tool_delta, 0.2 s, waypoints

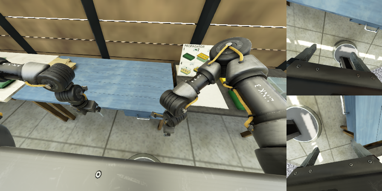R 135 573 216, 2 98 17, 10 -17 98, 102. L -298 513 268, 1 100 9, 99 0 -12, 110. Base. Head 5 52. Camera 1504, 0 79 62, 100 0 0

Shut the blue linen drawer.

R476496479505499500505 L500500500 B500500500
